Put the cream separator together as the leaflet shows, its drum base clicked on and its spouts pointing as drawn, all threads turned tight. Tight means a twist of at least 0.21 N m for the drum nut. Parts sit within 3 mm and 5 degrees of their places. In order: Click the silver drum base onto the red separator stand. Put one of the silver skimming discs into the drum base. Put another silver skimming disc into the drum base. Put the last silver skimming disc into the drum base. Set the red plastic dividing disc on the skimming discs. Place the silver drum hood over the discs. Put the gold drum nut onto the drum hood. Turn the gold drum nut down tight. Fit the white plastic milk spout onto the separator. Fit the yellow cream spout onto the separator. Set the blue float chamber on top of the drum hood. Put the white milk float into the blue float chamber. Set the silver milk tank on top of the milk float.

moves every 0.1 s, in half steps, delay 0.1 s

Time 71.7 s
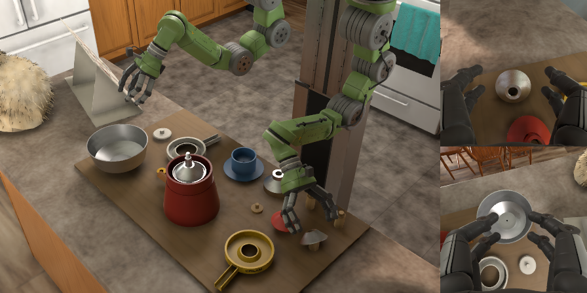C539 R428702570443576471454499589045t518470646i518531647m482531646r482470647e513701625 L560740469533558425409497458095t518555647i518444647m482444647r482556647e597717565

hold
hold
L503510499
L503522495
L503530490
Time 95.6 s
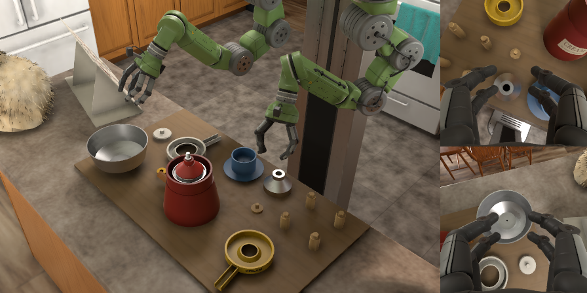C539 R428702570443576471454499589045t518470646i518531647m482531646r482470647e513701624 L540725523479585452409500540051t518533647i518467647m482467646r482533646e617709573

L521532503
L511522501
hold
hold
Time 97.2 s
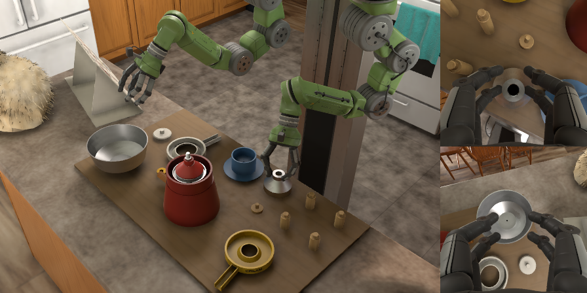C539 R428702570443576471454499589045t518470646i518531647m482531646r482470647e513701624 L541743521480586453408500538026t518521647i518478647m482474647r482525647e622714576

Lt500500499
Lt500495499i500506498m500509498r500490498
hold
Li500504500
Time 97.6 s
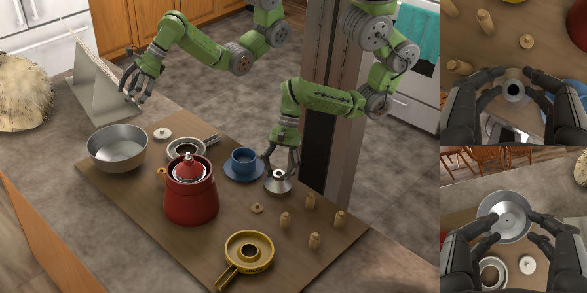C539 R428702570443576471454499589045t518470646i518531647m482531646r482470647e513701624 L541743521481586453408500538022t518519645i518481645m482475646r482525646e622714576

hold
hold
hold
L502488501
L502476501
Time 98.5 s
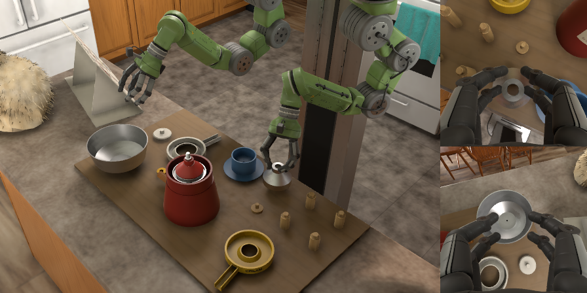C539 R428702570442576471454499589045t518470646i518531647m482531646r482470647e513701624 L538732521478586454410500543018t518517645i518484645m482474647r482524647e617712574

L453420489500514500500
L445418487500516500500
L442420485500516500500
L439424486499514502500
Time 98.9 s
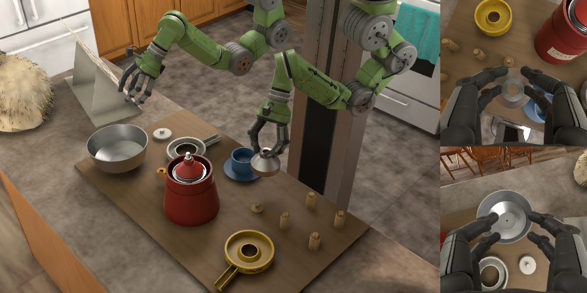C539 R428702570442576471454499589045t518470646i518531647m482531646r482470647e513701625 L526714517473586457415500553018t518517645i518484645m482474647r482524647e601705568

L434426486499514502500
L433428485499516502500
L429432483499516502500
L428436482499516502500
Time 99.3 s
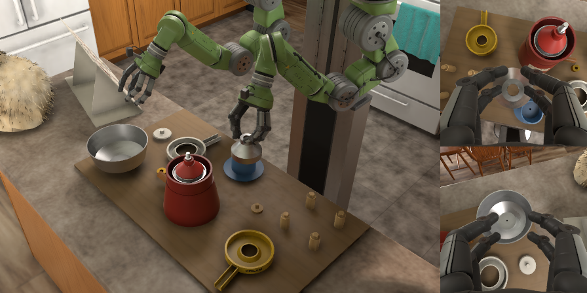C539 R428702570442576471454499589045t518470647i518531647m482531646r482470647e513701625 L511699514469586460421500562018t518518645i518484645m482474647r482524647e585695562

L423440482501516503500
L421444481501516503500
L418452479499516502500
L413464478499516502500
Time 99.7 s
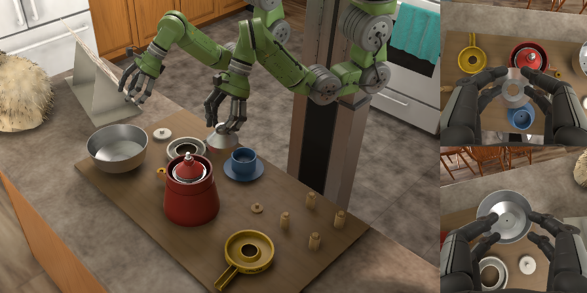C539 R428702570442576471454499589045t518470646i518531647m482531646r482470647e513701625 L493687509464586464429500571018t518518645i518484645m482474647r482524647e569684554

L412488480499516502500
L417516480499516502500
L440550484498516503500
L468570491500512504500
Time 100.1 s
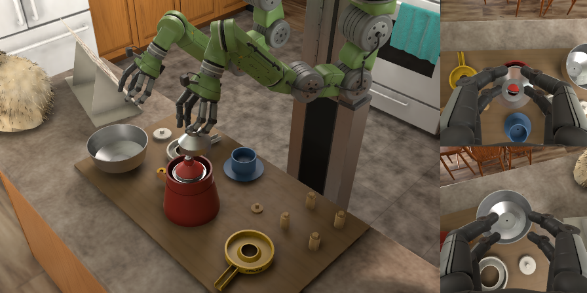C539 R427702570443576471454499589045t518470646i518531647m482531646r482470647e513701625 L475690505461586468438501579018t518517645i518484645m482474647r482524647e557682549

L490570497501508503500
L501558498499506502500
L503542499
L502526501
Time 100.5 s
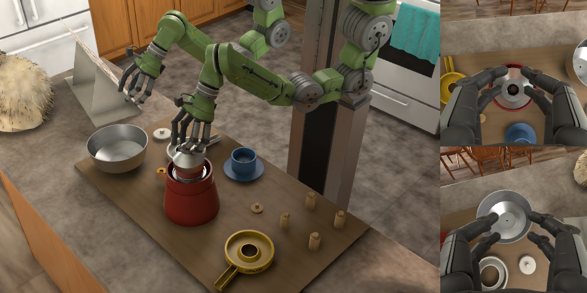C539 R428702570442576471454499589045t518470647i518531647m482531646r482470647e513701625 L473702505459586470442500581018t518517645i518484645m482474647r482524647e559688550

hold
L502502501
hold
hold
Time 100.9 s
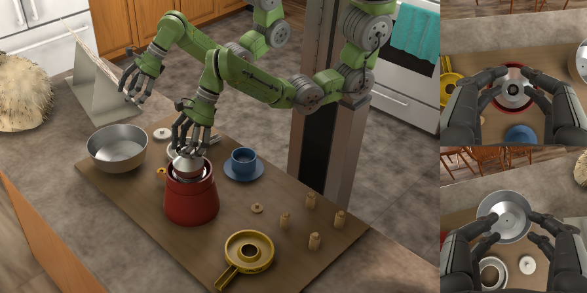C539 R427702570443576471454500589045t518470646i518531647m482531646r482470647e513701625 L473704505458586470442500581018t518517645i518484645m482474647r482524647e560690550

hold
hold
hold
L504498500
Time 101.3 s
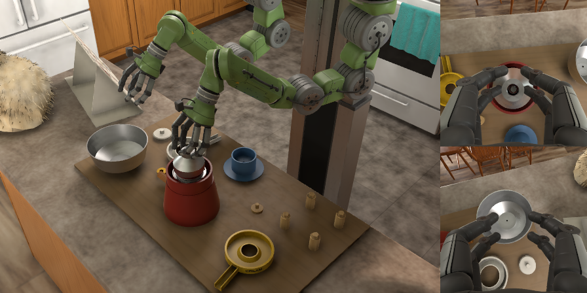C539 R428702570443576471454499589045t518470646i518531647m482531646r482470647e513701625 L473704505458586470442500581018t518517645i518484645m482474647r482524647e560691550

hold
hold
hold
hold
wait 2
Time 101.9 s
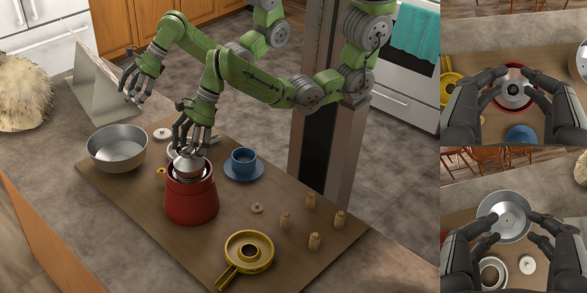C539 R427702570443576471454499589045t518470646i518531647m482531646r482470647e513701625 L473704504458586470442500581018t518517645i518484645m482474647r482524647e560691550

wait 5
L501502503
L501506503502500501500
L502506501
L502506501
L502508501
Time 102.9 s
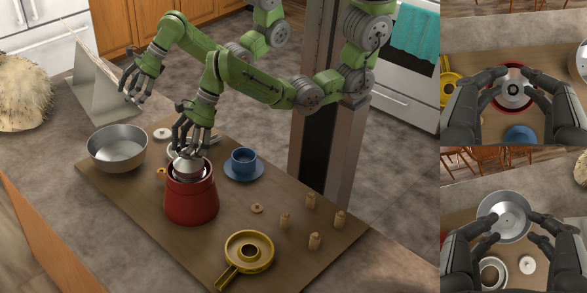C539 R427702570443576471454500589045t518470646i518531647m482531646r482470647e513701625 L473706505458586471442499581018t518517645i518484645m482474647r482524647e560691550

L503508502
L503508502
L503510502
L502510501
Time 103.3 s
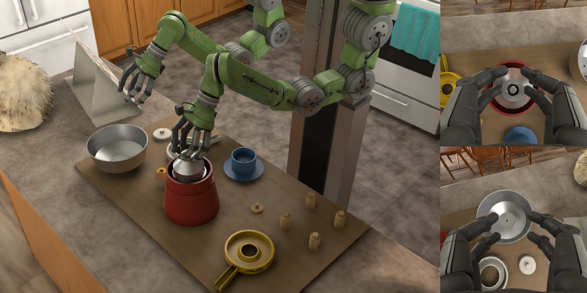C539 R428702570443576471454499589045t518470646i518531647m482531646r482470647e513701625 L473708505458586471442499581018t518517645i518484645m482474647r482524647e561693550

L503508499
L504506500
L503506502r500492498
L502504501t500504501i500495501m500504499r500496499
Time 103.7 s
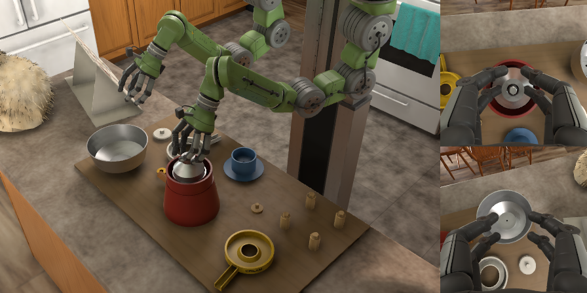C539 R427702570443576471454499589045t518470647i518531647m482531646r482470647e513701625 L473710505458586471442499581018t518517645i518484645m482474647r482524647e561694551

Lt500512502i500487502m500497500r500505500
Lt500516501i500482502m500491500r500510500
Lt500513500m500490500r500511500
Lr500508500
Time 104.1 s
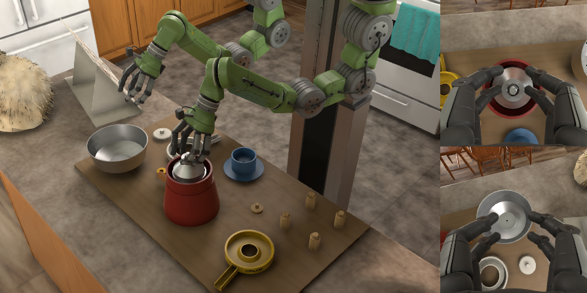C539 R428702570443576471454499589045t518470646i518531647m482531646r482470647e513701625 L473711505458586471442499581043t518530647i518471647m482470647r482530647e561694550

Lt500503500m500497500r500503500
hold
hold
hold
R515504486498512492500 L503488502
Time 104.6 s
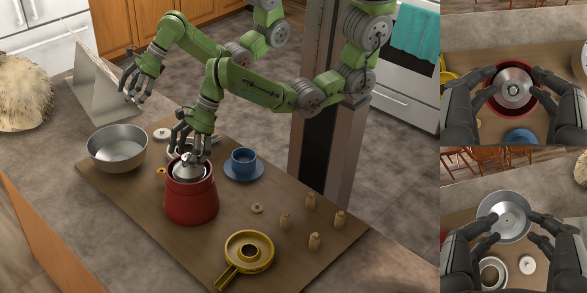C539 R428702570443576471454499589045t518470646i518531647m482531646r482470647e513701625 L473711505458586471442499581053t518535647i518466647m482465647r482535647e561694550

R527510469495524484500 L504474500t500503500i500497500m500498500r500503500
R537518454495534476500 L511460493499496502500t500508500i500491500m500492500r500508500
R546526443493544471500 L522454485499490502500t500513500i500486500m500486500r500514500
R554540434494556469500 L544456472496486502500t500517500i500483500m500483500r500517500
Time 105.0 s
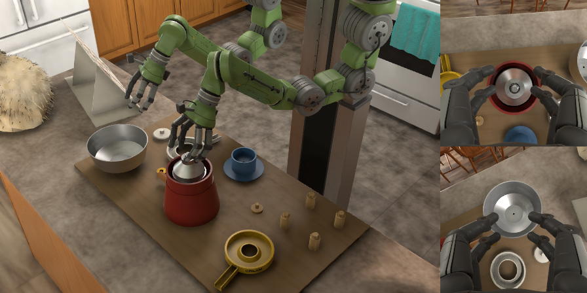C539 R435706561450585481478509597045t518470647i518531647m482531646r482470647e511697617 L475703503458585469439499579067t518542647i518459647m482459647r482541647e561691550

R556554430495564468500 L563464458496484502500t500518500i500481500m500481500r500519500
R553568436498568471500 L574476450495484504500t500518500i500481500m500481500r500519500
R546578443500570475500 L579486446495482504500t500514500i500481499m500481499r500519499
R533588459503572479500 L581494447496482502500t500515499i500484499m500484499r500515499
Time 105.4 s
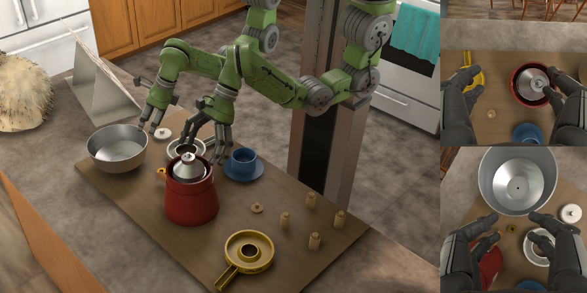C539 R445719549464593499525510596045t518470647i518531647m482531646r482469647e509694607 L488698494460583462431500572107t518562647i518439647m482439647r482562647e566691549

R519592474505568482500 L581500447495482502500t500509500
R509584489505554487500 L579504446495482502500t500506500
R500568500504540493500 L578506448495482502500r500501500
R497550505502522497500 L580506449494482503500
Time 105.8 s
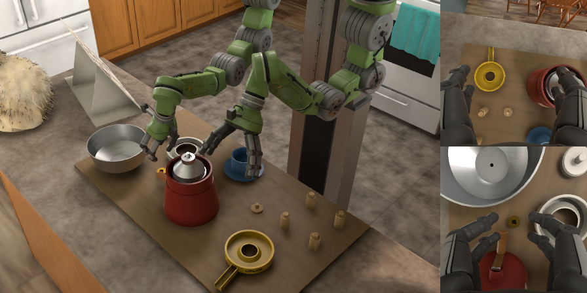C539 R449738544479596518566501575045t518470647i518531647m482531646r482469647e505695596 L505698482463581454422500563126t518574647i518426646m482426646r482574646e575695548

R499534506 L580508449495482504500
R502516505 L577512449496482502500
L573512452495484502500
L562510459495486502500
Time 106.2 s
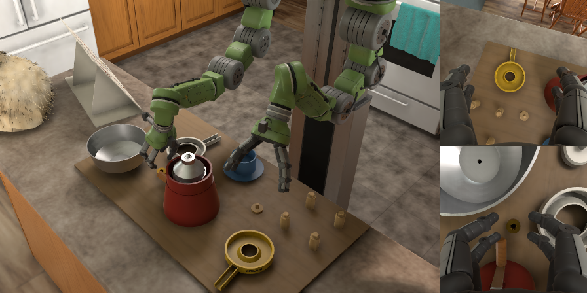C539 R449745545481596519570500571045t518470646i518531647m482531646r482469647e504697596 L525700468468578446414500551126t518574647i518425646m482425646r482574646e584700548

L549510466497488501500
L537508475
L525504484497496501500
L513500494
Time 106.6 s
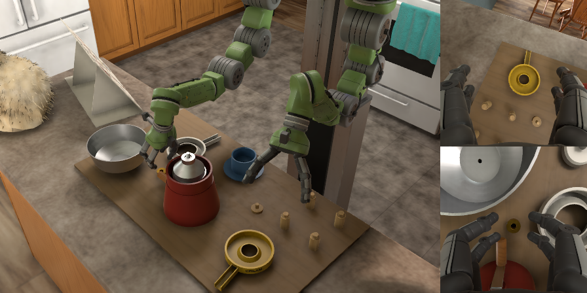C539 R448745545481596519570500571045t518470646i518531647m482531646r482469647e504697596 L533702462470577443411500546126t518574647i518425646m482425646r482574646e587702547

L503500502500500500500
hold
L501498503
hold
hold
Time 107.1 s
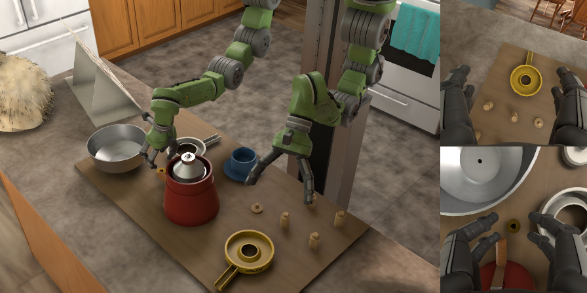C539 R449745545481596519570500571045t518470646i518531647m482531646r482469647e504697596 L534702462470577443411500546126t518574647i518425646m482425646r482574646e587702547

hold
L500500504
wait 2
L501498503
hold
R501506503
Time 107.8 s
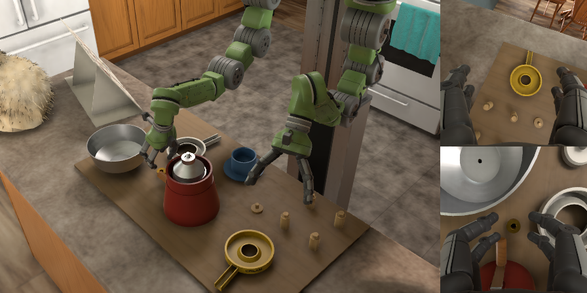C539 R449745545481596519570500571045t518470646i518531647m482531646r482469647e504697596 L533703462470577443411500546126t518574647i518425646m482425646r482574646e587702548

R498518503
R497528505
R497534505499500502500
R498534503
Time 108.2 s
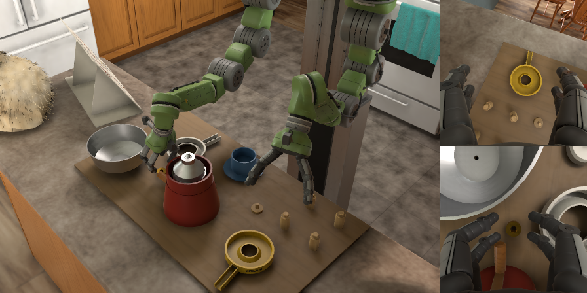C539 R448749545481596519570500571045t518470646i518531647m482531646r482469647e504699596 L533703462470577443411500546126t518574647i518425646m482425646r482574646e587702548

R500526504
R500518504t500505500i500494500m500495500r500506500
R501512503t500511500i500489500m500489500r500511500
R502506501t500512500i500488500m500488500r500512500
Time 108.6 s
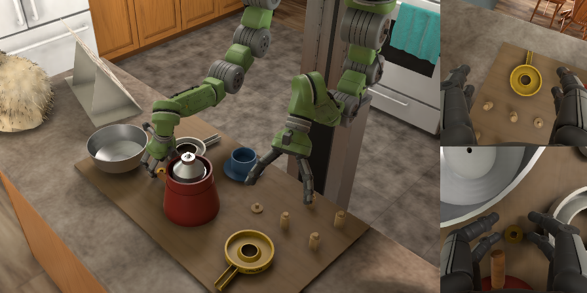C539 R448756545480596519570500571036t518474647i518526647m482527646r482474647e504702597 L533703462470577443411500546126t518574647i518425646m482425646r482574646e587702548

Rt500511500i500488500m500488500r500512500
R501498503t500501499i500497499m500497499r500503499
Rt500501499i500496498m500495498r500506498
Rm500495497r500506497
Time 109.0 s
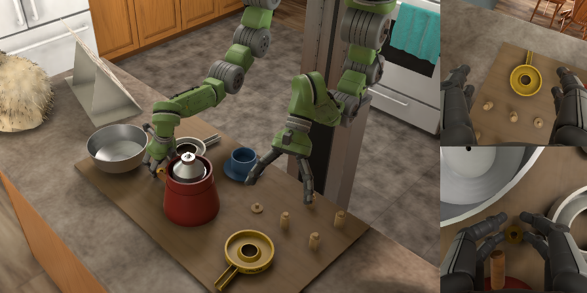C539 R448756545480596519570500571019t518483646i518517646m482522647r482478647e504702597 L533703462470577443411500546126t518574647i518425646m482425646r482574646e587702548

hold
hold
hold
hold
hold
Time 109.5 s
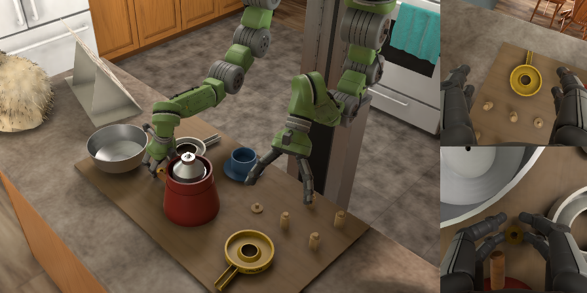C539 R448756545480596519570500571017t518483646i518516645m482522646r482479646e504703597 L533703462470577443411500546126t518574647i518425646m482425646r482574646e587702548

hold
R501496503
hold
R501498503
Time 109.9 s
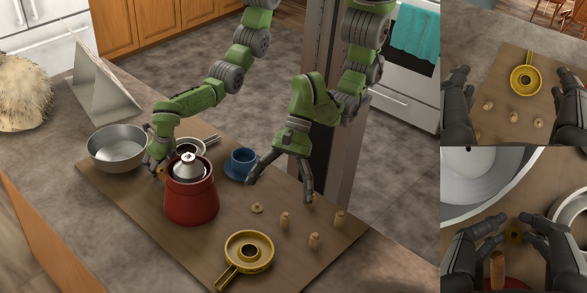C539 R448756545480596519570500571017t518483646i518516645m482522646r482479646e504702597 L533703462470577443411500546126t518574647i518425646m482425646r482574646e587702548

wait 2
R501486503
R502474501500498500500
R505458498500484500500
R508444493500466500500
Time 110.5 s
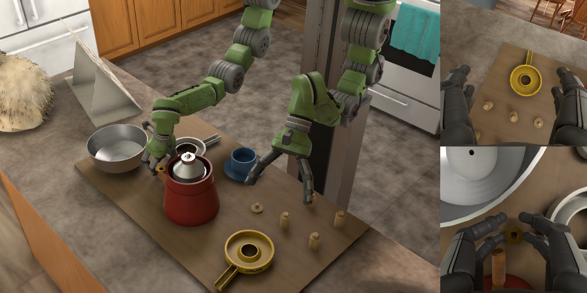C539 R448753545480596519570500572016t518483646i518515645m482522646r482479646e504702597 L533703462470577443411500546126t518574647i518425646m482425646r482574646e587702548

R516428484500452500500
R522416473500442500500
R525410464500436500500
R530410455500432500500
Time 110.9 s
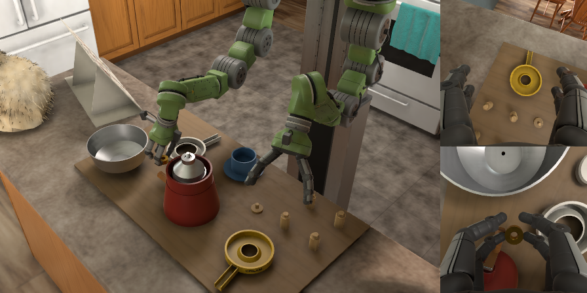C539 R450738541475596511542501591016t518483646i518515645m482522646r482479646e507697597 L533703462470577443411500546126t518574647i518425646m482425646r482574646e587702548

R534414453503430499500
R534414448500430500500
R536416445500430500500
R539420444500430500500
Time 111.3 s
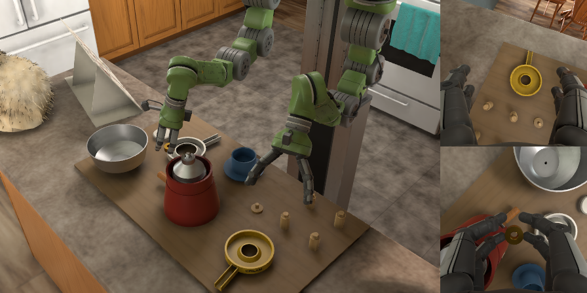C539 R457719530472596497490500600016t518483646i518515645m482522646r482479646e509688595 L533703462470577443411500546126t518574647i518425646m482425646r482574646e587702548

R539422439500430500500
R540428438498432499500
R541440436498436499500
R542454439498440499500
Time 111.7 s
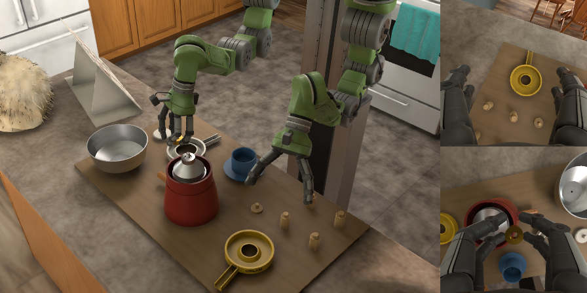C539 R467701514478596482437500577016t518483646i518515645m482522646r482479646e510674587 L533703462470577443411500546126t518574647i518425646m482425646r482574646e587702548

R532484452500450500500
R521512466498462499500
R512522484498480499500
R504520498498494499500
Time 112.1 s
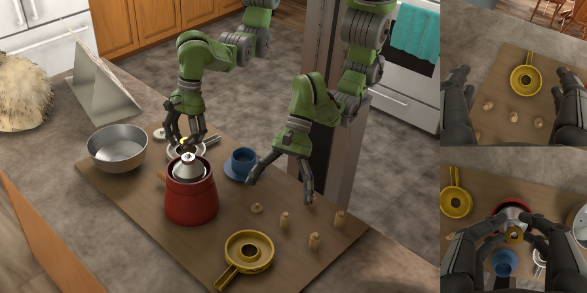C539 R474699503486596477414500552016t518483646i518515645m482522646r482479646e510671583 L533703462470577443411500546126t518574647i518425646m482425646r482574646e587702548

hold
R499502506
R500498504
hold
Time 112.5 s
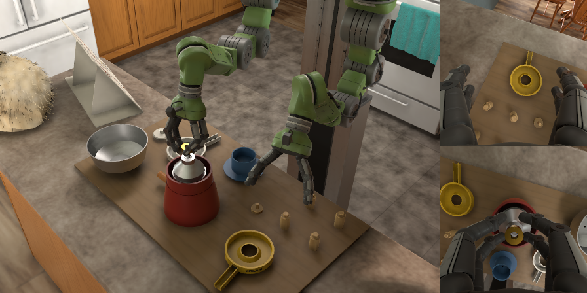C539 R474701503487596476414501551016t518483646i518515645m482522646r482479646e510673583 L533703462470577443411500546126t518574647i518425646m482425646r482574646e587702548

hold
hold
hold
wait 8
R502502505
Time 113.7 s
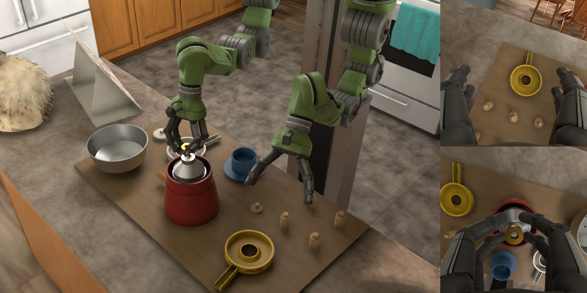C539 R474701503487596476414501551016t518483646i518515645m482522646r482479646e510673583 L533703462470577443411500546126t518574647i518425646m482425646r482574646e587702548

R503508506501500503500
R504508505
R502508504
R500508504
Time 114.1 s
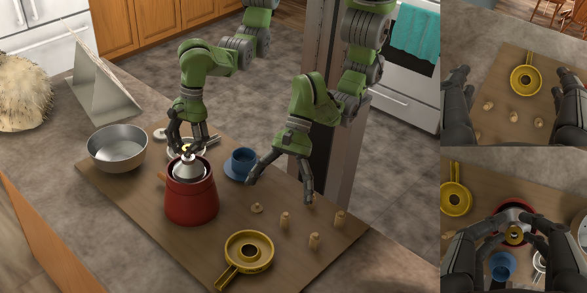C539 R474703503485596476414499551016t518483646i518515645m482522646r482479646e511674583 L533703462470577443411500546126t518574647i518425646m482425646r482574646e587702548

R500506504
R501506503
R501506503
R501506503
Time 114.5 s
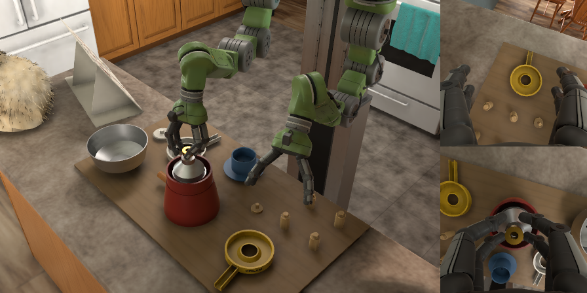C539 R474705503485596477414499551016t518483646i518515645m482522646r482479646e511675584 L533703462470577443411500546126t518574647i518425646m482425646r482574646e587702548

R500504504
Rt500496500i500504500m500498499r500502499
R501500503t500491501i500510501m500504500r500495500
Rt500487501i500515502m500508501r500491501
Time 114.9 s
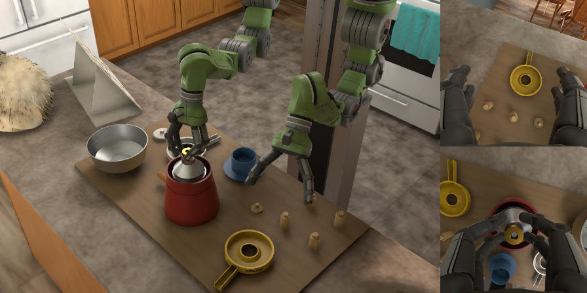C539 R474706503485596476414499551020t518481646i518517645m482523646r482479646e511676584 L533703462470577443411500546126t518574647i518425646m482425646r482574646e587702548

Rm500508501r500490501
hold
Rr500497500
Rm500501500
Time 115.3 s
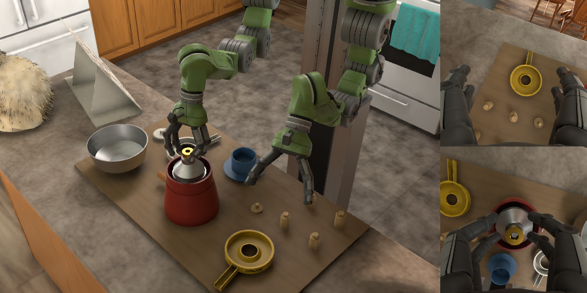C539 R474706503485596476414499551044t518470647i518530647m482531647r482469647e511676584 L533703462470577443411500546126t518574647i518425646m482425646r482574646e587702548

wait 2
R502498505501500498500
R503500506508500493500
R502500508518500489500t500503500i500497500m500497500r500503500
R501500510524500486500t500502499i500496499m500496499r500504499
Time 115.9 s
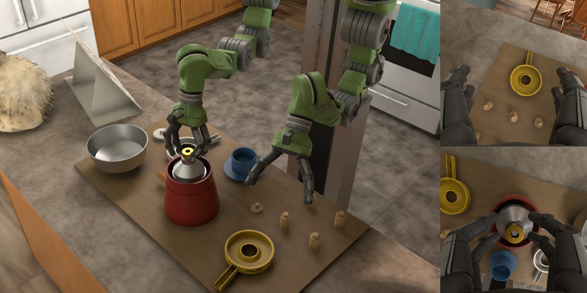C539 R475706504490598483414500551044t518470647i518530647m482531647r482469647e510672582 L533703462470577443411500546126t518574647i518425646m482425646r482574646e587702548

R503500511525500484500t500505499i500492498m500492498r500508498
R506498510521500487500t500500501i500499500m500499500r500501500
R504498509514500492500t500503500i500496499m500496499r500504499
R503498506506500497500t500501501i500501501m500500501r500499501
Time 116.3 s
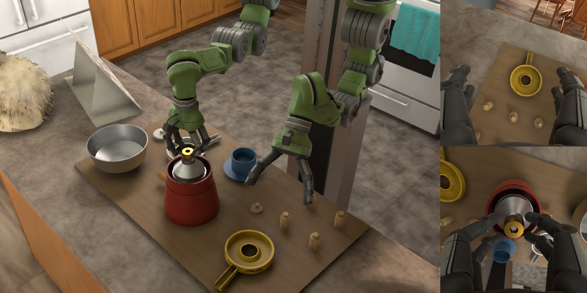C539 R476707506499600499414500551037t518473647i518526646m482526646r482474646e506662576 L533703462470577443411500546126t518574647i518425646m482425646r482574646e587702548

Rt500503499i500496499m500496499r500504499
Rt500500501i500501501m500501501r500499501
Rt500499500
Rt500499500
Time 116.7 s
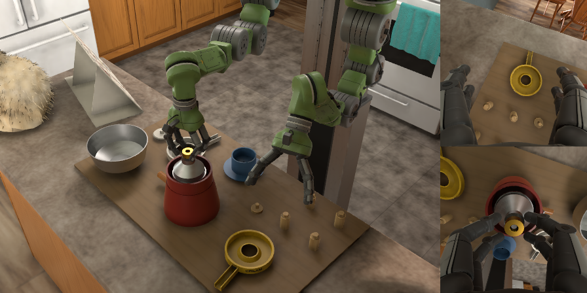C539 R476707506499600500414500551035t518474647i518525647m482526647r482475647e506661576 L533703462470577443411500546126t518574647i518425646m482425646r482574646e587702548

hold
R500498504i500501500
R499500506
hold
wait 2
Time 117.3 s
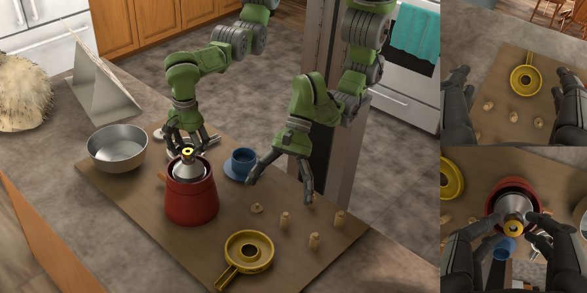C539 R476707506499600500414500551036t518474646i518526647m482526647r482474647e506661576 L533703462470577443411500546126t518574647i518425646m482425646r482574646e587702548

R501500503500466500500t500505500i500495500m500495500r500505500
R501502503500434500500e498504496 Le498498499
R502502504500422500500i500495500m500495500r500505500
R502504505500426500500t500505500i500495500m500495500r500505500
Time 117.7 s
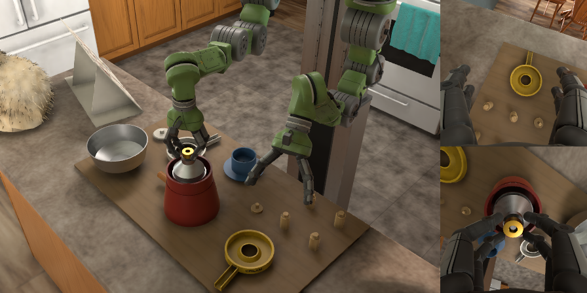C539 R476708506499600500402499521028t518478646i518522647m482522647r482478647e506661576 L533703462470577443411500546126t518574647i518425646m482425646r482574646e587702548

R500500504500454500500i500495500m500495500r500505500
Rt500504500i500495500m500495500r500505500
R501498503t500504500i500495500m500495500r500505500
Rt500504500i500495500m500495500r500505500
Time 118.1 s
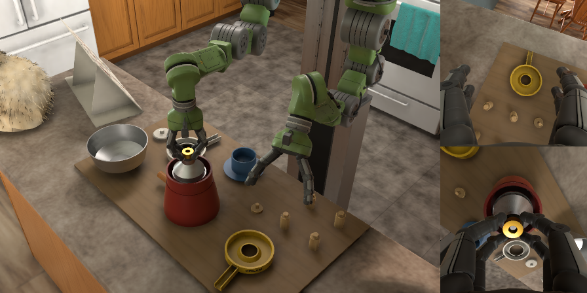C539 R475708506499600500400499493018t518483646i518517647m482517647r482483647e506660576 L533703462470577443411500546126t518574647i518425646m482425646r482574646e587702548

Rt500504500i500495500m500495500r500506500
R500498504500518500500t500504500i500495500m500494500r500501500
R500498504500560500500t500504500i500495499m500499499
R501500503500596500500t500499500i500494500
